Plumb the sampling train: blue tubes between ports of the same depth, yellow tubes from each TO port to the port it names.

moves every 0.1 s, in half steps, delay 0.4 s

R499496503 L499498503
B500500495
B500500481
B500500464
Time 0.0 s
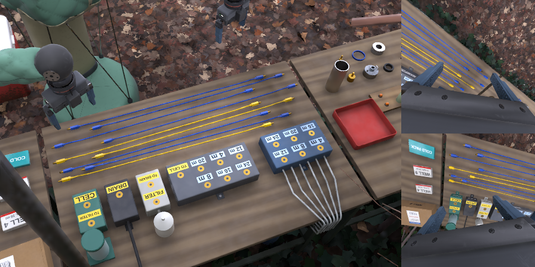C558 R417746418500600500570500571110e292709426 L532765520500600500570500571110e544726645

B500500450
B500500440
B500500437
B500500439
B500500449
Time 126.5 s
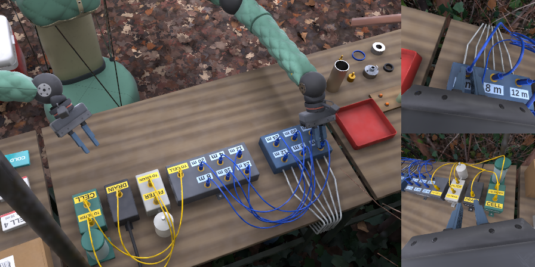C558 R426775406555565447430500428026e271716438 L612810432523573436406499465013e537774579

L497540499
L497528499506500501500
L497514499503500501500
L498502501501502502500
L497494499500502500500
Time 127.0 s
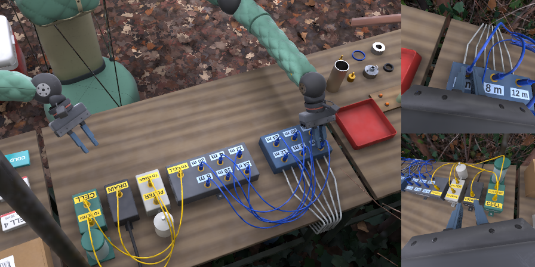C558 R425775406555565447430501428026e271716437 L612810433523573435406499465013e537775578

L497492499
hold
L497492499497500499500
hold
hold
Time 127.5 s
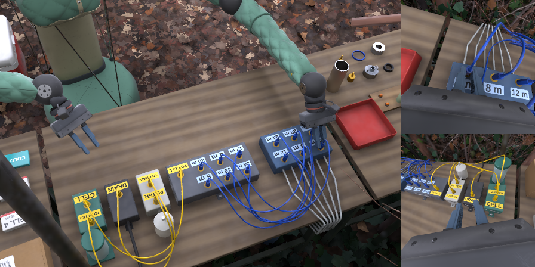C558 R426775406555565447430500428026e271716438 L612810433523573436406499466013e538774580

L497494502500500500500
hold
hold
hold
L497494502500500500513
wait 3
L497496502
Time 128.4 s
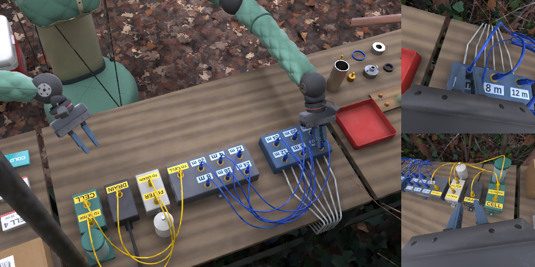C558 R426775406555565447430500428026e271716438 L612810433523573436406499466013e538774580

L496490505
L494480509499500498500
L491464520
L488450531
L488432545
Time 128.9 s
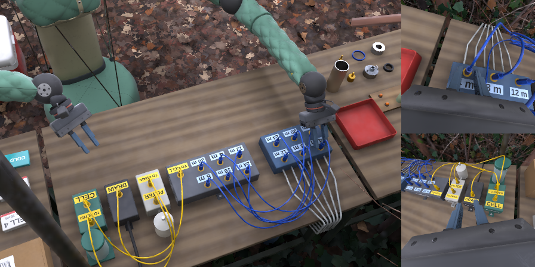C558 R426775406555565447430500428026e271716438 L612809433523573435406499465026e538774580

L487420555
L487414562
L489410566
L492414564
L494424555
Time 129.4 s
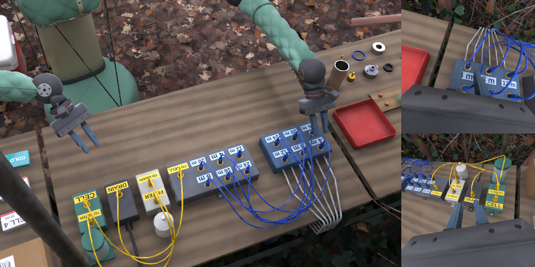C558 R426775406555565447430500428026e271716438 L609796442524572435406499465026e543771592

L495444538
L496464524
L497482514
hold
hold
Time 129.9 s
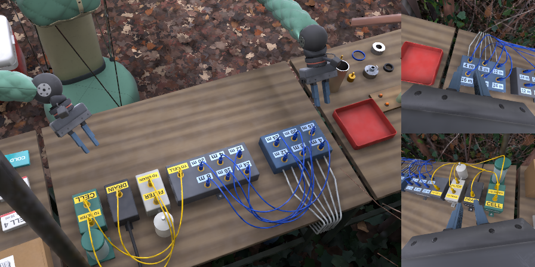C558 R426775406555565447430500428026e271716438 L608777457523572435406499465026e547764607

hold
hold
hold
hold
hold
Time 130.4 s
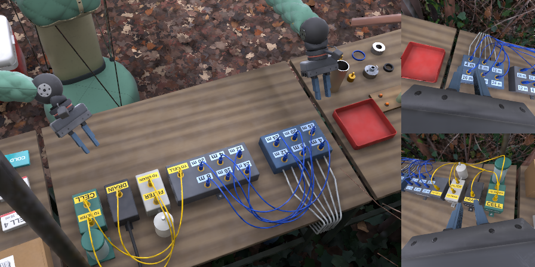C558 R426775406555565447430500428026e271716438 L608775458523573435406499465026e547763608

hold
hold
hold
hold
hold
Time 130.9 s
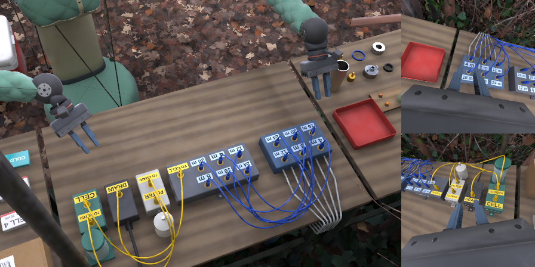C558 R426775406555565447430500428026e271716438 L608775458523573435406499466026e547763608

done
